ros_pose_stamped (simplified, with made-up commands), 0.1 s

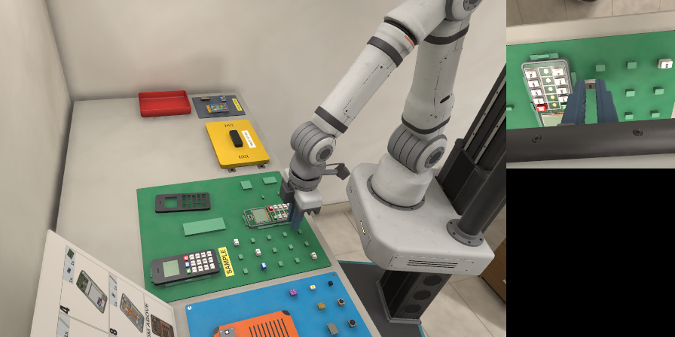R 382 187 34, 1 0 -100, -30 95 0, 11. Camera 533 767 645, -5 -78 -62, -100 -1 9
pose: {position: {x: 0.3815, y: 0.1871, z: 0.0344}, orientation: {x: -0.154, y: 0.988, z: 0.000, w: 0.003}}
gripper: {position: 0.0112}

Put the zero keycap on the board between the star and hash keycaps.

pose: {position: {x: 0.3823, y: 0.1431, z: 0.0352}, orientation: {x: -0.154, y: 0.988, z: -0.003, w: 0.002}}
gripper: {position: 0.0096}
